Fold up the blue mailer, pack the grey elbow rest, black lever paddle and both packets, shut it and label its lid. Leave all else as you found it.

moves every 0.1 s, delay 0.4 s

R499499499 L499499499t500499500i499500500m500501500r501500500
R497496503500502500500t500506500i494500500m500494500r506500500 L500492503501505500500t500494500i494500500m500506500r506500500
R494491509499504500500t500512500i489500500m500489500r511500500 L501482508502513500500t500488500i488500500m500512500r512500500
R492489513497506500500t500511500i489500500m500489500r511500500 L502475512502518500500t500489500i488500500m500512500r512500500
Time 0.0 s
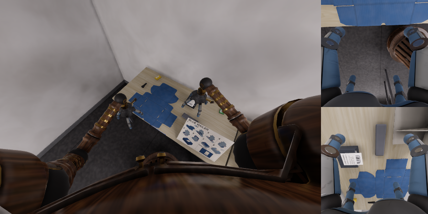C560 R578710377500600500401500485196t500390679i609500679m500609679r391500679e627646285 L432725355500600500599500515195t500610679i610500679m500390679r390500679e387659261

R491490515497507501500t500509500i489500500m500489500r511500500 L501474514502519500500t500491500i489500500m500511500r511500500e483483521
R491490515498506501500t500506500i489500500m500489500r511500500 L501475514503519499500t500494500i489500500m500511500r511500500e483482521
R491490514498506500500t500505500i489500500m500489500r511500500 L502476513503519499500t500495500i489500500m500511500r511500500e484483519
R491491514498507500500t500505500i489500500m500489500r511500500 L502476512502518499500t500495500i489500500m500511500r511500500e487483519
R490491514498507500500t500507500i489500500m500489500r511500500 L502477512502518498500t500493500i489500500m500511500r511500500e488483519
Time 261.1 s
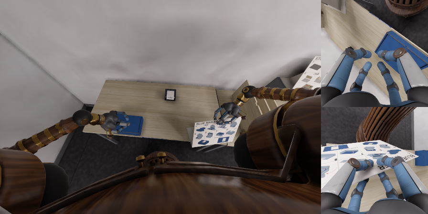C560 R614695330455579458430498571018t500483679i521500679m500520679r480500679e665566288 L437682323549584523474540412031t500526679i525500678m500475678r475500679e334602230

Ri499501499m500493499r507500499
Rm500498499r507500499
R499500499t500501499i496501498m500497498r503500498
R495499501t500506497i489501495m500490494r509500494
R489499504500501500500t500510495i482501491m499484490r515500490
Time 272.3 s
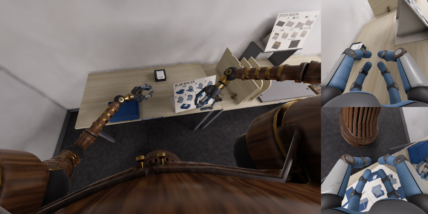C560 R574673352449579465440498580035t500473678i527499679m500527679r473500679e657556307 L480689403573531561569470434032t500526679i525500678m500475678r475500679e387658265

L520509523495487487500
L520509523495487487500
L519509522495487488500e530503517
L516509521496489490500e525500519
L513507520497491492500e525498519
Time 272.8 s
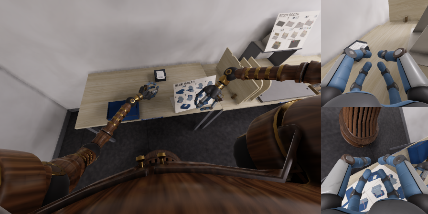C560 R573673352449579465440498580035t500473678i527499679m500527679r473500679e657556307 L490694416564522573571448453032t500526679i525500678m500475678r475500679e402663269

L513508520497492493500e527497520
L516511526498492493500e523490533
L519515533498493493500e519479550
L514511528498495495500e516479543
L506502513e511489520
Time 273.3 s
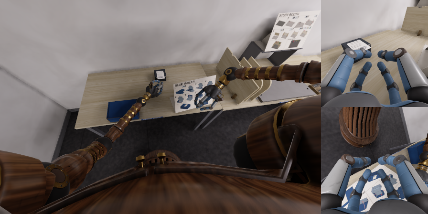C560 R573673352449579465440498580035t500473678i527499679m500527679r473500679e657556307 L500699428553517583566430473032t500526679i525500678m500475678r475500679e416664279

Le505497505
hold
R499499498
hold
L499499500
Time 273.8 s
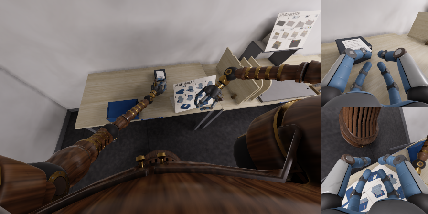C561 R573673351449579465440498580035t500473678i527499679m500527679r473500679e657555306 L507705441546516587561422482032t500526679i525500678m500475678r475500679e424657295

L499498500
hold
hold
L498498500
L497500510500499500500
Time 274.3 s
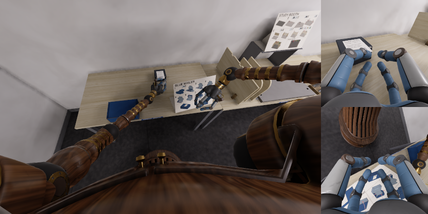C560 R573673352449579465441498580035t500473678i527499679m500527679r473500679e657556307 L507705441546516587561423482032t500526679i525500678m500475678r475500679e424657295

L496501520
L496501521
L496499517
L497499511
L497498508
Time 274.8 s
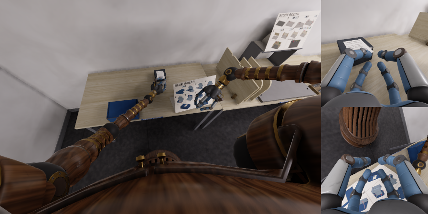C560 R573673352449579465441498580035t500473678i527499679m500527679r473500679e657556307 L506705444545516588561423482032t500526679i525500678m500475678r475500679e425655298

L498498504
hold
hold
hold
hold
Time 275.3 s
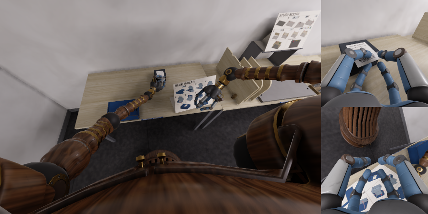C561 R573673351449579465440498580035t500473678i527499679m500527679r473500679e657556307 L505705453545515588561423482032t500526679i525500678m500475678r475500679e426646310

hold
L500498497
hold
L499499497
hold
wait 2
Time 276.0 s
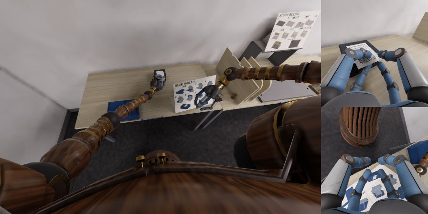C561 R573673352449579465441498580035t500473678i527499679m500527679r473500679e657556307 L505705453545516588561423482032t500526679i525500678m500475678r475500679e426646310

L499498499t500495500i496500501m500504501r505500500
L498498499
L498499499t500494500i495500500m500505500r506500500
L497499499t500494500i494500500m500506500r506500500
L498498500t500494500i494500500m500506500r506500500
L498498500t500494500i494500500m500506500r506500500
L498498499t500494499i494500499m500507499r506500499
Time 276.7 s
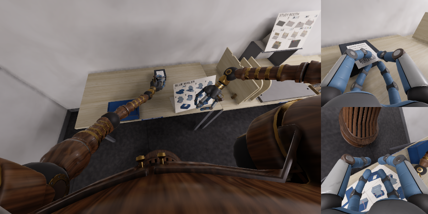C561 R573673352449579465441498580035t500473678i527499679m500527679r473500679e657556307 L505705453545516588561423483024t500522679i523500679m500478679r478500679e426646310

L498498499t500494499i494500499m500506499r506500499
L498498499t500495499i494500499m500506499r506500499
L497498500t500501500i499500499m500505500r504500499
L498496499t500498499i497500498m500502499r504500498
L499492497t500494497i492499496m500507496r509499495
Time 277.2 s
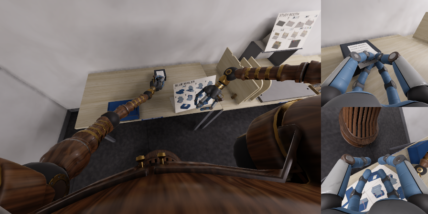C561 R573673352449579465441498580035t500473678i527499679m500527679r473500679e657556307 L504705454545516588561423482009t500514679i515500679m500485679r485500680e426646311

L500490494t500490495i487499493m500511493r514499492e496504494
L500488492t500490494i485500492m502516490r517500490e496507491
L500488491i487500493m500513492r514500492e498509488
L501486491t500494497i490500495m500510494r511500494e501510488
L501484493i490500494
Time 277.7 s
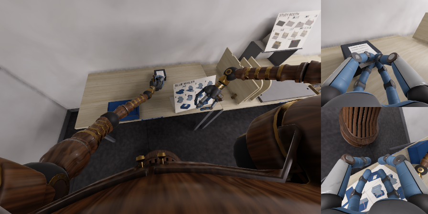C561 R573673351449579465441498580035t500473678i527499679m500527679r473500679e657556307 L503704453545516588561423483003t500511679i512500679m499488680r487500680e424647309

L502483494
L504483495t500494496i490501494
L502486495
L499488495
L498487495
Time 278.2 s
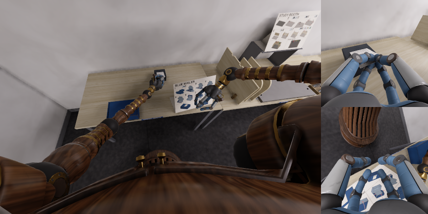C560 R573673352449579465441498580035t500473678i527499679m500527679r473500679e657556307 L504697450545516588561423483002t500510679i511499679m500489679r488500679e426655299

L499484494
L500477492
L500478492
L499487496
hold
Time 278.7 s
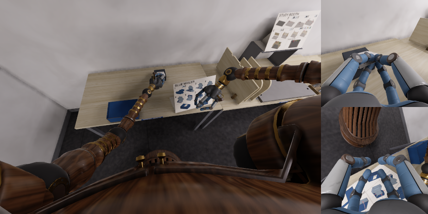C560 R573673352449579465441498580035t500473678i527499679m500527679r473500679e657556307 L504691449545516588561423483002t500510678i511500678m500489679r488500679e435661291

hold
hold
hold
R477501495507499503500t500501500i498501500m500497500r502500500 L486494483499500500500
R454502492514497507500t500504500i496501500m500495500r505500500 L472490468498499499500
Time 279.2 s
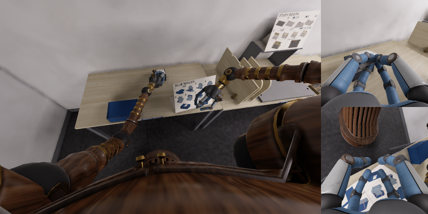C560 R573673352449579465441498580035t500473678i527499679m500527679r473500679e657556307 L504684447545516588561423483002t500510678i511500678m500489679r488500679e440663285

R445502490516497508500i495500500m500494500e501514499 L466488461498499499500i489501494m500511494
R445502491517497508500t500504501i495500500m500495500r505500500 L466487463498500499500t500492496i487501493m500512493r513499492
R445503492517497508500t500504501i495500500r504500500e497516507 L468489464497500499500t500491495i486501491m500514491r514499491
R446504494516498507500t500502499i496500498m500495498r505500498e493513513 L468491465497500499500i485501491r515499491
R446504496514498506500t500509495i486500493m500486493r515500493e485505527 L468491464497500499500i486500491
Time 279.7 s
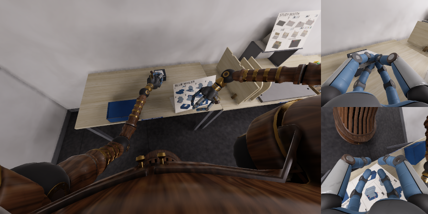C561 R560674350445579473439484577029t500475678i525500679m500524679r475500679e657558306 L496682438544518588561422485002t500510678i511500678m500489679r488500679e439669272

R447503498513498504500t500501500i499500500m500500499r501500500e473491542 L468491465497500499500i486500492
R458502498510499502500m500504502r497500502e462470552 L475494473
R470500499506499501500e450455555 L483496481499500500500
R478500501504499500500m500503502e442452552 L486498485
R479500501504500500500e441461544 L487497486499500499500t500495497i490501494m500510494r510499494
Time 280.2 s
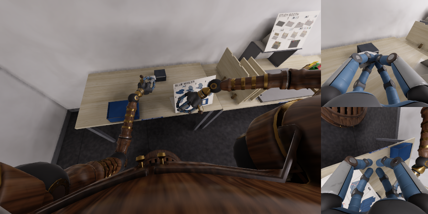C560 R534677349437577491439458567016t500481677i517500677m500516677r483500677e653562314 L481677420544522587560421489001t500510678i511500678m500489678r489500679e438673256

R479500502504500499500e448474534 L488497485499500499500
R480500501504500499500e461487524 L488497485499500500500
R482500503503500499500e473496516 L489498486t500494497i490500495
R483500503503500498500e479499512 L489499487499500500500
R482500503503500498500e480500511 L488499487
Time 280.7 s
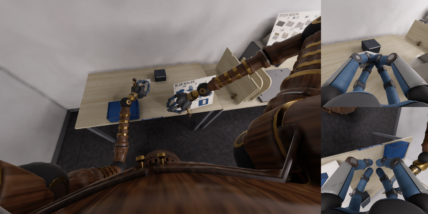C560 R518677350435576499439449560020t500480679i519500678m500520679r481500679e625540342 L471675409544524586560420492001t500510678i511500678m500489678r488500679e439674245

R481501503502500498500e477500512 L488499487499500499500
R481501504503500498500e475498512 L488498487499500499500
R472501508503500496500e460494516 L482499480498500500500
R460501512503501493500e440490520 L474500471498500500500
R454501515504502491500e429487519 L470501468498500499500
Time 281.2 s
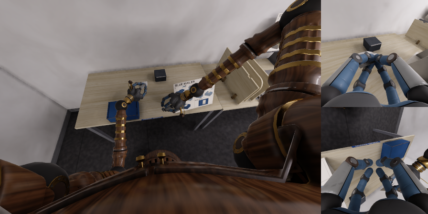C560 R508678352437578504437447557020t500480679i519500678m500520679r481500679e609536351 L465675402544526586560420494002t500510678i511499678m499489679r488500679e440674239

R456501517504502490500e429486513 L470502468498499499500i488501493m500511494r512499494
R459501517502502491500e434488507 L473502469497499499500t500492495i486501491m500513492r514499492
R463501516502502491500e441490503 L476502472t500491495m500514492
R467500515502502492500e447493500 L478502475498500500500
R468501514502502492500e452495498 L479502476498500500500t500491495
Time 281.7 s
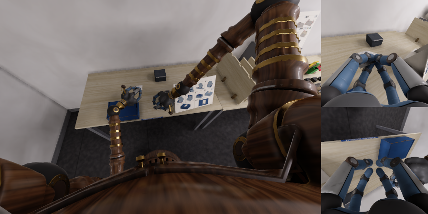C560 R491680358445583509433450554020t500480679i519500678m500520679r481500679e584533360 L454675390544529585559420497002t500510678i511499678m499489679r488500679e442674229

R468501514502502492500e455498497 L480502476498500499500
R468501513502502492500e457500496 L479502476498500499500
R469500513502502492500e459501495 L478502476498500500500
R468501514502502492500e459504494 L479503475498500500500
R466501515502502492500e463510495 L478502474498500500500
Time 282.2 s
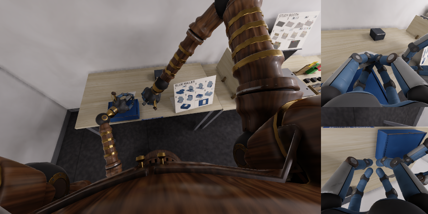C560 R472681368459590513427459555020t500480679i519500678m500520679r481500679e554528362 L441677375543532585559419501001t500510678i511499678m499489679r488500679e446673219

R471501512501502493500e473513497 L481502478498500500500
R486500505e489510500 L491501488
R498499501e498505501 Lt500492495i488501493m501512493r512499493
Lt500494497i490501495m501510495r510499495
hold
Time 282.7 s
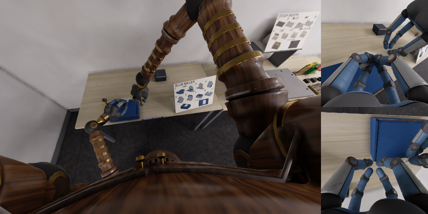C560 R452682377475595517423470556020t500480679i519500678m500520679r481500679e530531359 L427679360542535583558419505001t500510678i511499678m499489679r488500679e449671212

hold
Lm500510494
R502499498 L501499500
hold
L502500500
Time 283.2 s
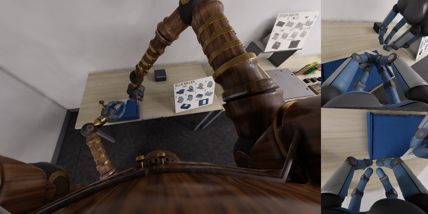C560 R450682378477596517423471557020t500480679i519500678m500520679r481500679e529532359 L426679359543536583558419505002t500510678i511499679m500489679r488499679e449671212

hold
hold
L500510498499500500500
R500500499 L499521497
R492502498496500497500e500514504 L500520495498500499500
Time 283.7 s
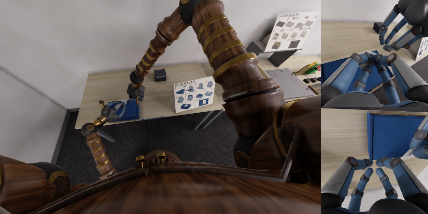C560 R450682378477596518423471557020t500480679i519500678m500520679r481500679e529531359 L426679359543536583558419505002t500510678i511499679m500489679r488499679e449671212

R484504496492500495500e504530509 L501512493496500499500
R479505494489500494500e508545512 L502510493495500499500
R475506494487499493500e503555510 L502512493494500499500
R473507494486499492500e493561505 L502513493494500499500
R472507493485500492500e479554498 L502514494494500499500
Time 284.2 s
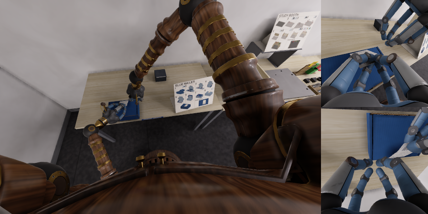C560 R449682378479596515422474557020t500480679i519500678m500520679r481500679e529534360 L426686358543537582557418506002t500510678i511499679m500489679r488499679e449671212

R472508493486500493500e465544490 L502513494494500499500
R473508493487500493500e459540484
R476509493488500493500 Le496501501
R482516495491500495500
R488524497495500497500
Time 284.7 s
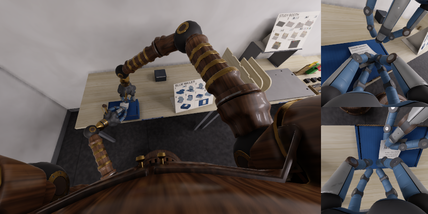C560 R433687374494599487420503560020t500480679i519500678m500520679r481500679e522565361 L426694354544545578555418516002t500510678i511499679m500489679r488499679e449671211

R495521499498500499500
R500514499
R502510500501500500500
R502509499 L501500499
R501507498
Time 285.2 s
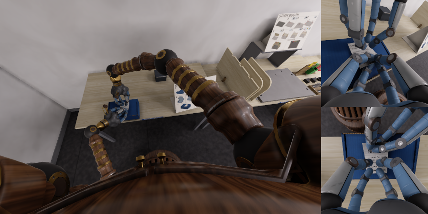C560 R423696371504595469421522557020t500480679i519500678m500520679r481500679e505584351 L427695354544547577555418518002t500510678i511499679m500489679r488499679e449671210

Rm498503502r497502502
Rm497505503r496503503
Rm497506503r495503503
Rm497507504r494504504 Lt500495497i492501496m501508496r508499496
Rm497508504r493504504 Lt500498499i497500498m500503498r503500498
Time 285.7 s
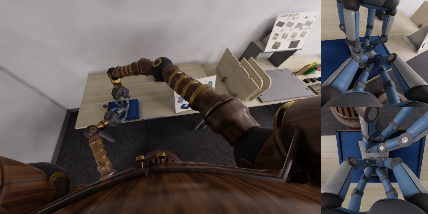C560 R423699372504595470421522558017t500480679i519500678m502516677r484498677e504587350 L427695354544547577555419518002t500510678i511499679m500488679r488499679e449671211

Rm496509504r492504504 Lt500501500i501500500m500499500r499500500
Rr491505504 Lt500501500i501500500m500499500r499500500
Rm496510505 Lt500502500i502500500m500498500r498500500
R502505498m496510505r490505505 Lt500502500i502500500m500498500r497500500
Rm496511505r490505505 Lt500505500i505500500m500495500r494500500
